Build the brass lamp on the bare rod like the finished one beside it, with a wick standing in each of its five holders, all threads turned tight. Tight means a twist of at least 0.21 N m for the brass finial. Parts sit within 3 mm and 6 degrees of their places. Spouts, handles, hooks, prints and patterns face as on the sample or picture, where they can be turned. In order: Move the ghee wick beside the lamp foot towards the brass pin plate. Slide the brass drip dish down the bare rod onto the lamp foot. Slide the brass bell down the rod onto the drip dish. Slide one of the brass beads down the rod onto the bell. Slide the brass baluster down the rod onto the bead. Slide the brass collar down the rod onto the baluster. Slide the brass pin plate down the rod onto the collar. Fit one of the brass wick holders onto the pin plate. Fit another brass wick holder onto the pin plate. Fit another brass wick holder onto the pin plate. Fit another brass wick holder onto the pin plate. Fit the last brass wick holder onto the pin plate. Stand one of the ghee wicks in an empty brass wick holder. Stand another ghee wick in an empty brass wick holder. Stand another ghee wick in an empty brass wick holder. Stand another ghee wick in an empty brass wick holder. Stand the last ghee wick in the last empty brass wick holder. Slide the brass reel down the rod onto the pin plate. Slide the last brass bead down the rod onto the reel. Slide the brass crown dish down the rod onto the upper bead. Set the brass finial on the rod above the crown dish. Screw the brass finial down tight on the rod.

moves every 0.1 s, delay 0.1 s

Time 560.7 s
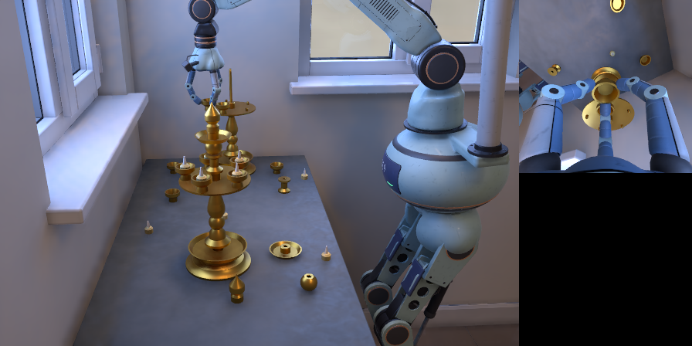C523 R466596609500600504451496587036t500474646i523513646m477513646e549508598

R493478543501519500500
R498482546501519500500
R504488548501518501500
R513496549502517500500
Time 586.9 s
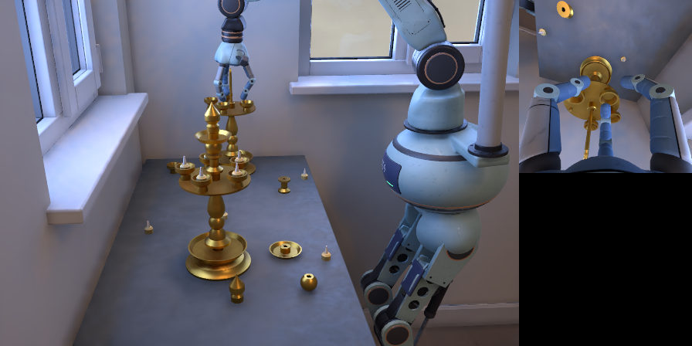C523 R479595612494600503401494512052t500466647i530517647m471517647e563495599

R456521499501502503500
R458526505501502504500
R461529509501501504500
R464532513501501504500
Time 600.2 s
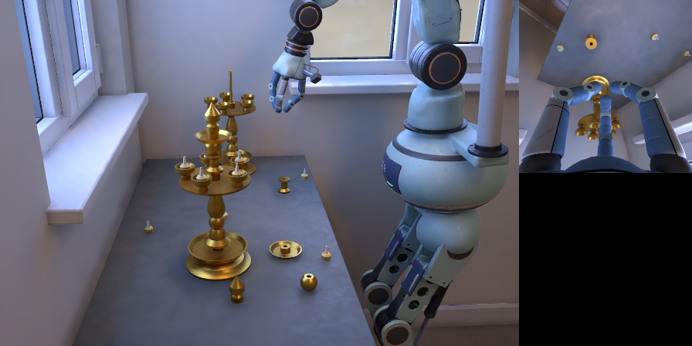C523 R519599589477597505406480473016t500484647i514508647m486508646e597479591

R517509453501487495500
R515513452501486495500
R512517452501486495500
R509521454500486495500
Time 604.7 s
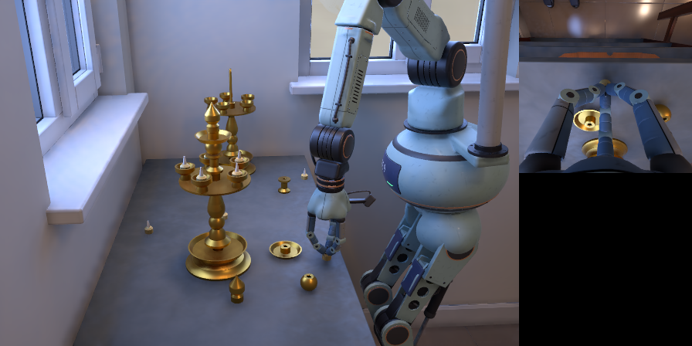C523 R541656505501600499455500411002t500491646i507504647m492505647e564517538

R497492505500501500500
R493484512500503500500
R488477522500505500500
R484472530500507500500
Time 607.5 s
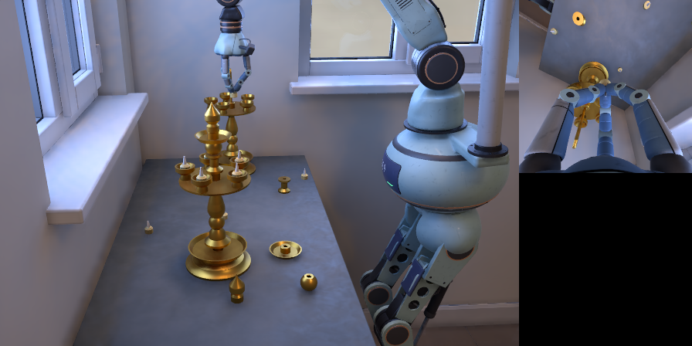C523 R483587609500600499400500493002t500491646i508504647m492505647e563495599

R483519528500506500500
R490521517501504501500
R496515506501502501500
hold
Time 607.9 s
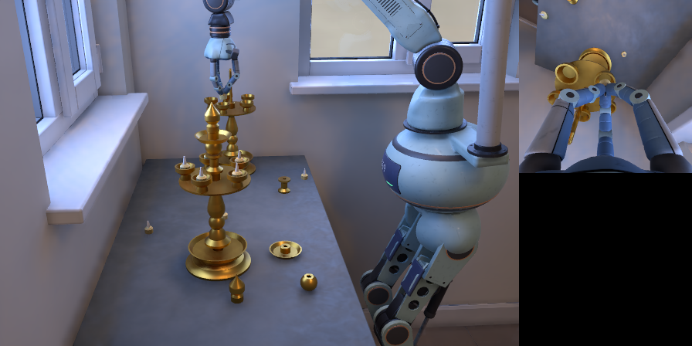C523 R475595623500600499400500503002t500491646i508504647m492505647e554503605

R500502500
hold
hold
hold
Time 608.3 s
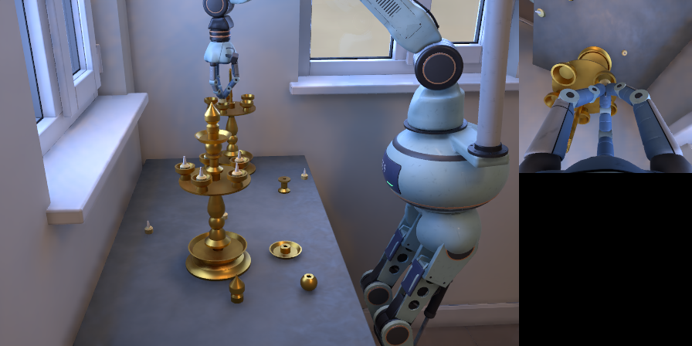C523 R475596623500600499400500503002t500491646i508504647m492505647e554503605

R501501500501500501500
R501503500501500502500
R501503500501500503500
R501503500501500503500
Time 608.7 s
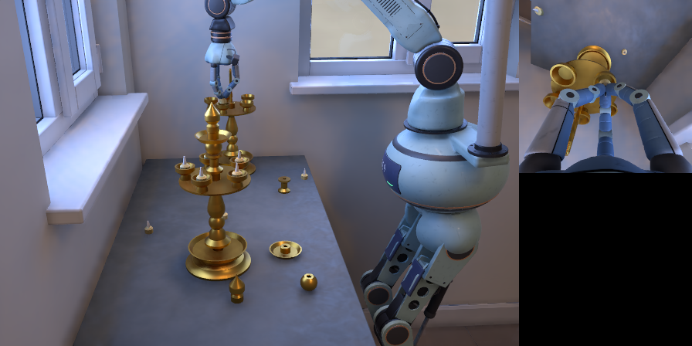C523 R475597623497600501400497503002t500491646i508504647m492505647e555502605

R500505500501500502500
R500507500
R500507500
R500507500
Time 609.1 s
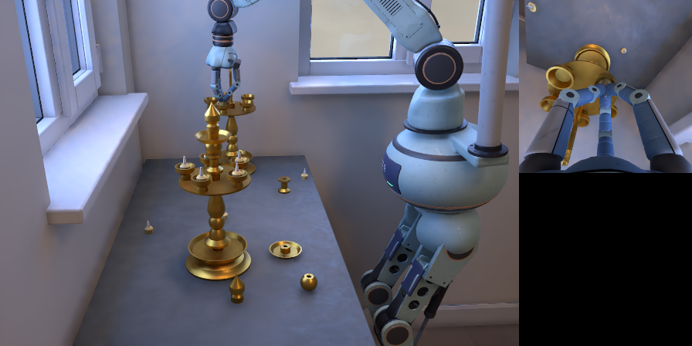C523 R475599623496600502400496503002t500491646i508504647m492505647e555502605

hold
hold
hold
R500502500t500502499i496498498m504497498
Rt500501499i499500499m501499499
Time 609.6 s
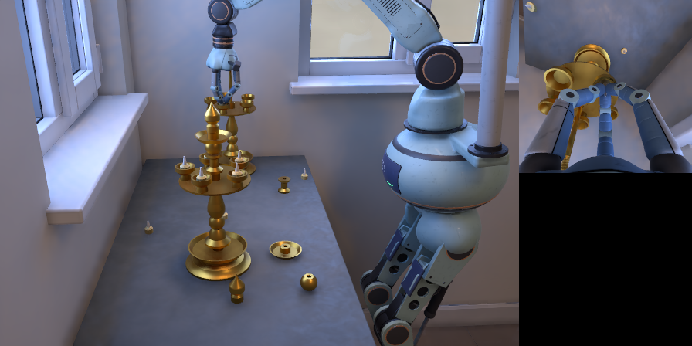C523 R475600623495600502400495503002t500491646i508504647m491504647e555502605

R500501500t500499500i501501500m499501500
Rt500497500i503502500m497502500
Rt500494500i505503500m495503500
Rt500494500i505503500
Rt500497500
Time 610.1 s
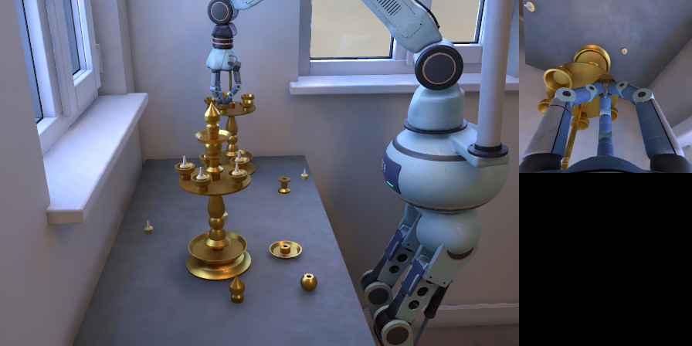C523 R475600623496600502400496503011t500486646i511507646m488507647e555502605

Rm499501500
hold
R500499500
R500498500
hold
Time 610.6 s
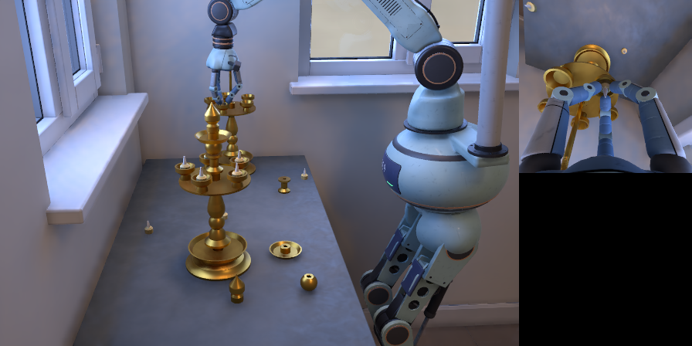C523 R475600623496600502400496503015t500484646i514508647m486508647e555502605

hold
R501498500
R502491499
R506484498t500499500
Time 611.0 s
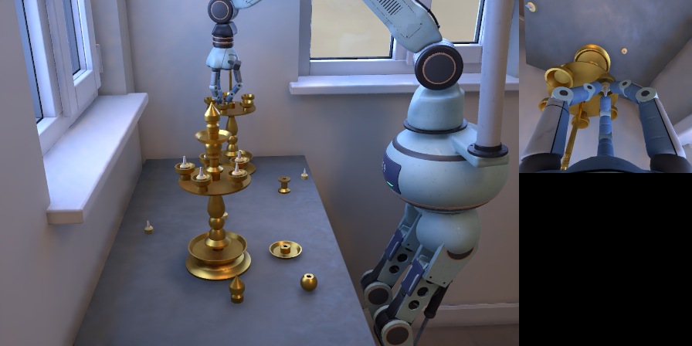C523 R475598623496600502400495503015t500484646i514508647m486508647e556501604

R516482496
R526484493500501500500
R534490492500502499500
R540500492500503498500
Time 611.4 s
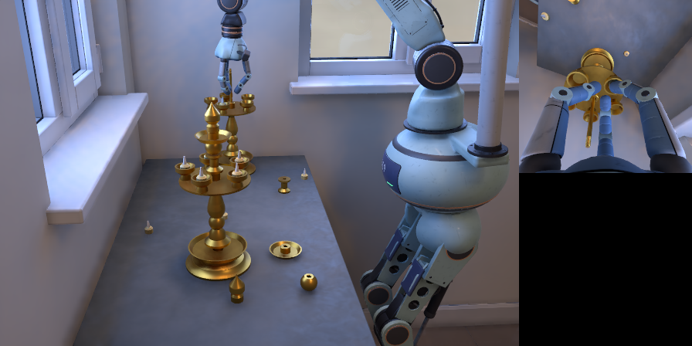C523 R483592621495600502400495504016t500484646i514508647m486508647e562495603

R543511493499504498500
R543520495499505497500
R542527498500506497500
R539531499500506497500
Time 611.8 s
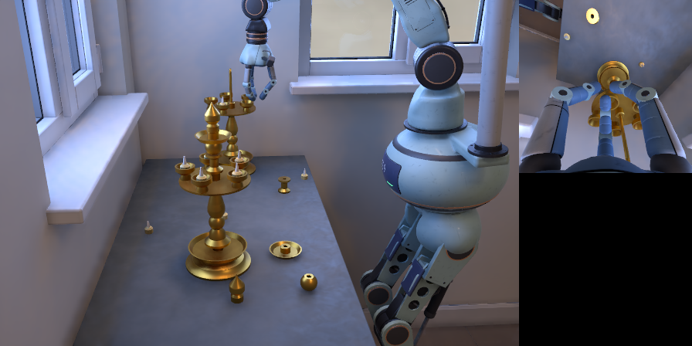C523 R502598618498600501401498511016t500484646i514508647m486508647e573488601

R536533500499505497500
R535536502499506497500
R533538503500506496500
R531538502500506496500
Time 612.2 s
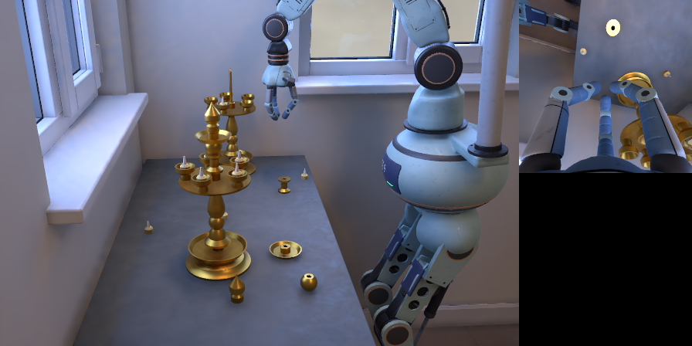C523 R518614618503600501402502520016t500484646i514508647m486508647e574488601

R529539502500505497500
R528541502500505497500
R524542502500505497500
R520542501500504498500
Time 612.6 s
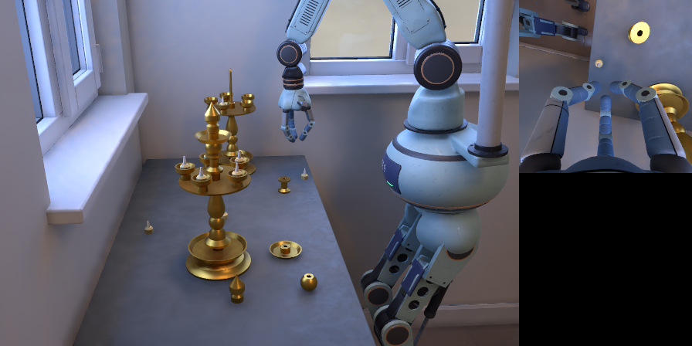C523 R532634619508600500405508529016t500484646i514508647m486508647e565494606

R513535501500503499500
R507527500500502499500
R503516500
R501506500
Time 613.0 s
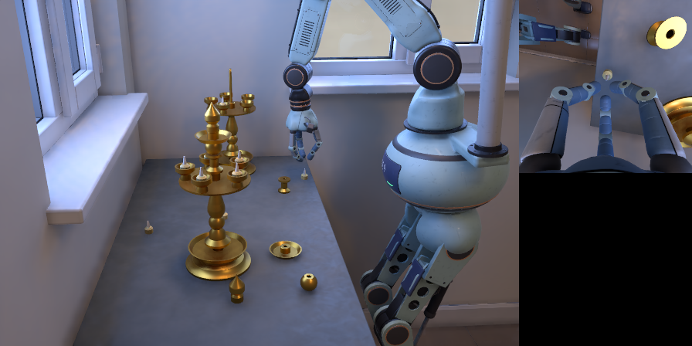C523 R536645620510599500406510532016t500484646i514508647m486508647e557501609

R500501500
hold
hold
R500507499
R501514498
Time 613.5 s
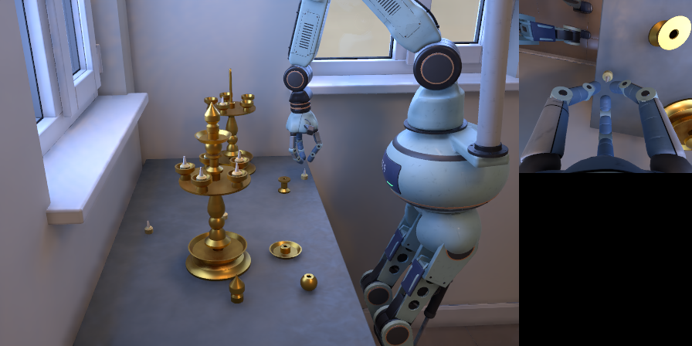C523 R536646620510600500406509532016t500484646i514508647m486508647e556502609

R501518498
R500518499
R500516499
R500511500
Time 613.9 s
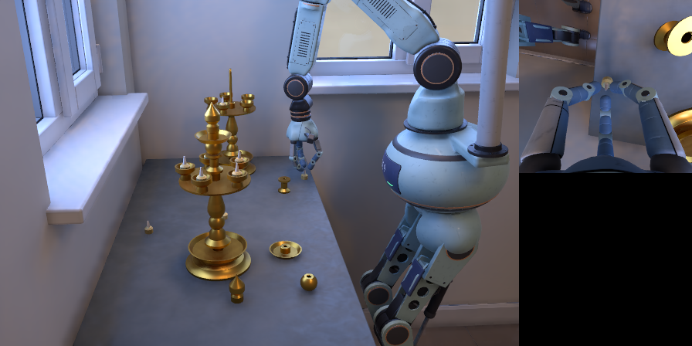C523 R536653619510599500406510532016t500484646i514508647m486508647e551507610

hold
R501501500
hold
Rt500504500i496497500m504497500
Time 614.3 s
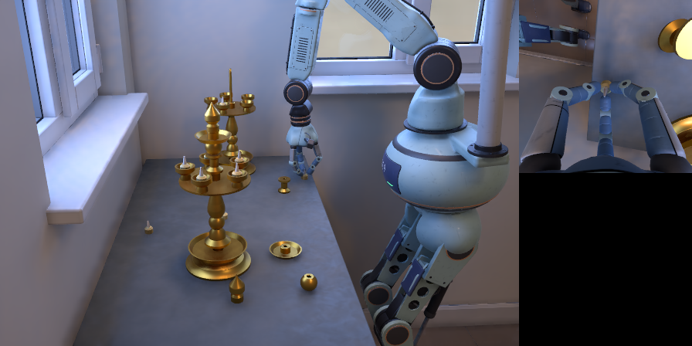C523 R536656619510600500406509532016t500484646i514508647m486508647e549509611

hold
Rt500505500i495497500m505497500
Rt500505500i495497500m505498500
Rt500504500i495497500m505498500
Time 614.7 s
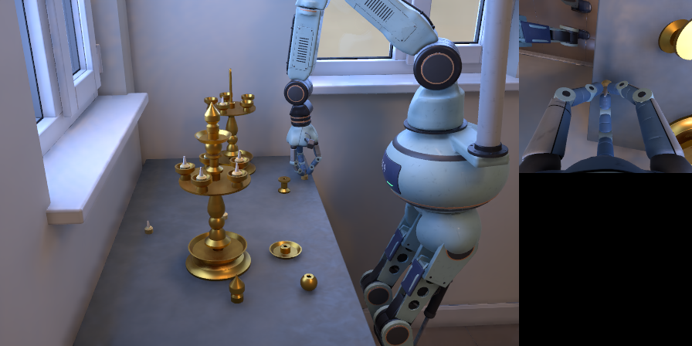C523 R537656619510600500406509532007t500488646i510506647m490505647e549509611

Rt500505500i497499499m505497499
R500501500t500502499i496498498m504498498
Rt500504497i493496495m507496495
hold
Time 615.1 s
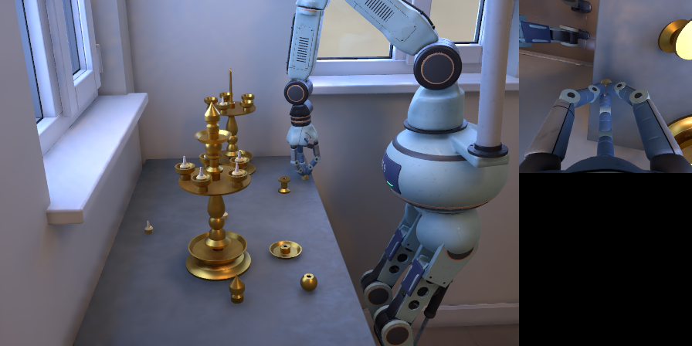C523 R537656619510600500406509532002t500490647i508504647m492504648e549509611

Ri493497496m506497496
Ri494497497
R499495501
R497485502
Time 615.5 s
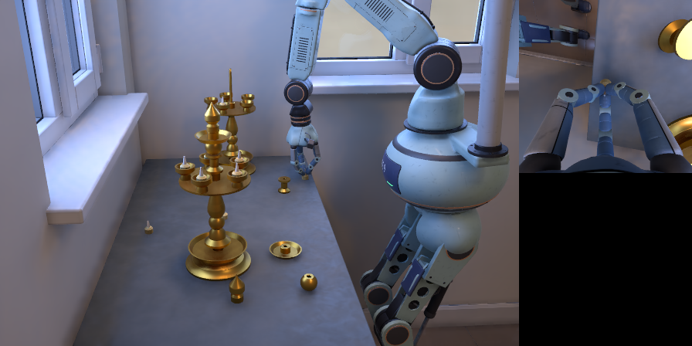C523 R536656619510600500406509532002t500490646i508504647m492504647e549509611

R493472505500498500500t500503499i496498498m505498498
R488461509500496500500
R484455513500494500500
R481452515500493500500
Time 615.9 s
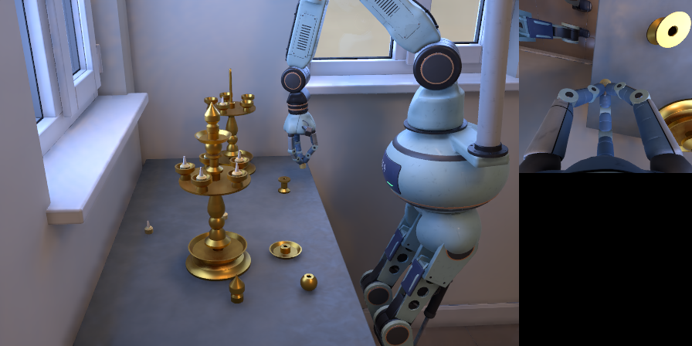C523 R533642622509600500404509528002t500490646i508504647m492504647e560499609

R478453517500491500500i495497497m506497497
R476454517501490500500t500504498i494497497
R476455518501489500500
R476456518500489499500
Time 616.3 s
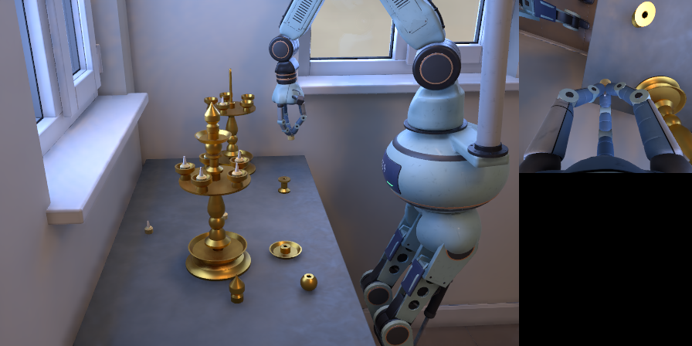C523 R524624628509600502402508516002t500491646i508504647m492504647e568493608

R473457519500489499500
R472459519500488500500
R470459520500488500500
R469460520501489500500
